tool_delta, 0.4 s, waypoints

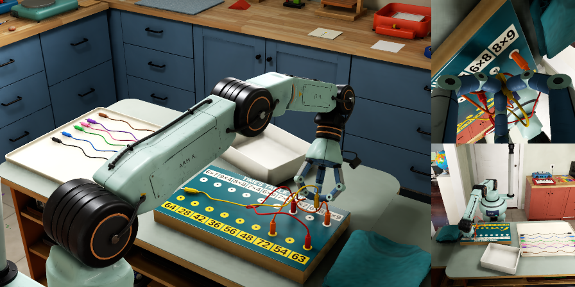R 220 791 1118, -22 77 -59, -13 -63 -77, 10, tips 0 -12 130, 13 6 131, -12 3 130. Base. Camera 1669, -1 49 87, 100 2 0

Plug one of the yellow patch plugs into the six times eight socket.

R489512517498499499490t500500500i494498496m508501496
